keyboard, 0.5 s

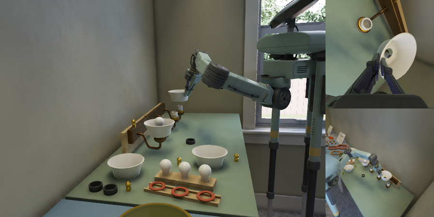R 135 234 1514, -30 88 36, -56 -47 68, 3. Base. Camera 454, -1 21 98, 100 5 0

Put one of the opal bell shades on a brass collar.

> d4 f29 w53 x3
